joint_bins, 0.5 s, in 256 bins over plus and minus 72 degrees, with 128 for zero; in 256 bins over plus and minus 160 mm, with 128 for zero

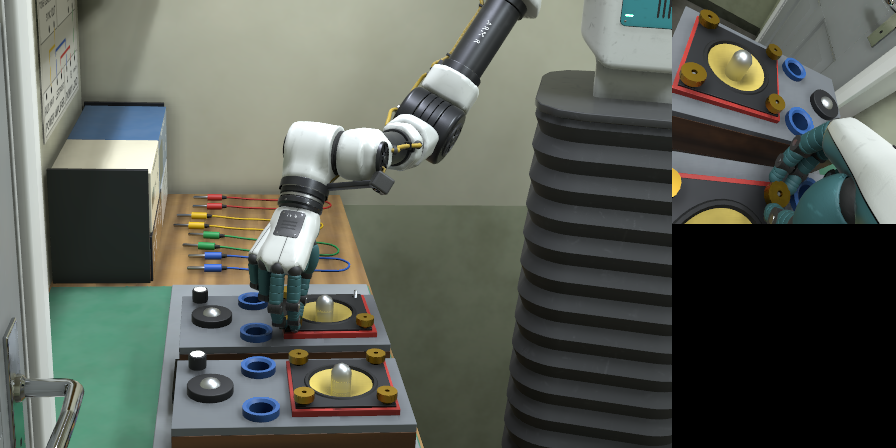R joints 24 25 75 24 -63 -2, 560 -422 130, 0 0 -100, 100 -8 0, 14, tips 15 33 123, 24 63 125, 6 62 125, -10 40 63, -21 39 57. Torso joints 452. Base. Camera 1743 -95 697, -92 -21 -34, -24 97 4

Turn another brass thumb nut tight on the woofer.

140 107 106 53 108 232 0 128 128 128 128 128 128 128 127 128 128 128 125 128 128 126 128 128 128 128
